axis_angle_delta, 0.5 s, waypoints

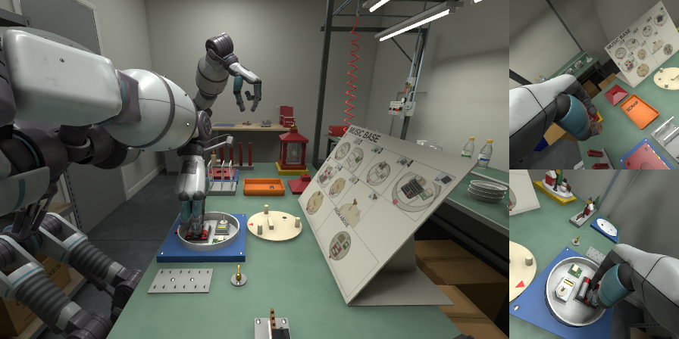R 569 -107 38, 1 1 -100, 19 -98 -1, 3, tips 22 41 153, 24 75 154, 9 54 93. L 602 355 299, 1 0 -100, -100 0 -1, 9, tips 21 -37 153, 24 -79 155, 8 -54 93. Camera 792 -577 346, -16 94 -31, 98 17 1

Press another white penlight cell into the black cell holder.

right position: 0.2 0.1 0.3; rotation: 0.40 0.89 0.22 0.5; gripper: 0.2; thumb: 0.0 0.1 -0.1; index: -0.1 0.1 0.0; middle: 0.0 0.0 0.0
left position: 0.2 0.0 -0.1; rotation: 0.07 0.98 0.16 0.1; gripper: 0.9; thumb: 0.0 0.0 0.0; index: -0.1 -0.1 0.0; middle: 0.0 0.0 0.0
